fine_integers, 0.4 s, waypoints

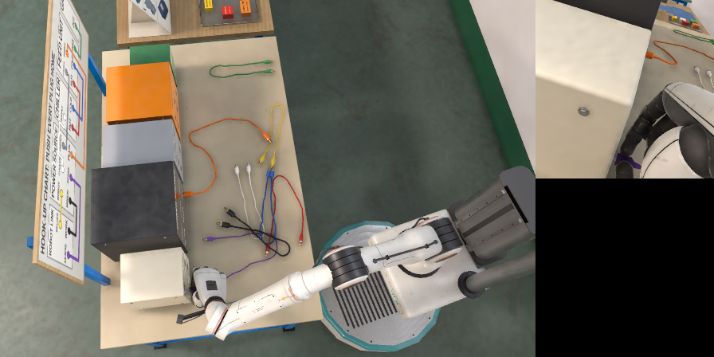R 816 -157 45, 33 -11 -94, -28 -96 1, 1, tips 22 50 154, 26 80 158, 9 64 89, -14 61 79, -32 60 72. Base. Camera 693 146 1683, -15 -35 -93, -94 33 3
81572,-15670,4532,29972,-4277,5429,125,2241,4975,15448,2562,8011,15789,931,6450,8855,-1432,6127,7946,-3156,5961,7217,0,0,0

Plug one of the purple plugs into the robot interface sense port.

81357,-15542,5007,29971,-4274,5380,1170,2343,4051,15453,2465,9264,15674,931,6250,9456,-1432,5827,8346,-3056,5761,7617,0,0,0
